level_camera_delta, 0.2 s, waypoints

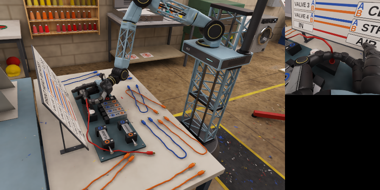R -256 657 923, -58 29 -76, -80 -1 61, 0, tips 0 -13 159, 30 98 175, 0 8 161, -30 98 175. Base. Camera 746, 4 54 84, 100 -8 0

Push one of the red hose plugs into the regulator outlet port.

R501499502500500500519t500487499i500522486m500515499r500521487 B500500500
